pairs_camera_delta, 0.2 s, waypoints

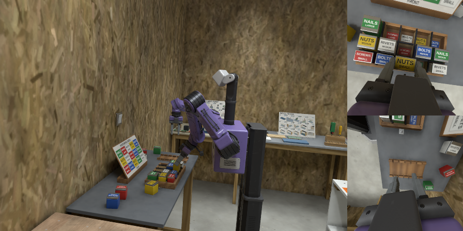R 11 125 2124, -5 99 16, -100 -5 -5, 37. L 25 289 1818, -56 79 25, 23 -15 96, 54. Base. Camera 682, 5 -99 -16

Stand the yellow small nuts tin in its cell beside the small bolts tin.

R: position x=+0 y=+0 z=+0 | L: position x=+1 y=+4 z=+1 rotation rx=-1.1 ry=-0.1 rz=+0.0 grip=-9 | base forward=+0 left=+0 turn_left=+0.0
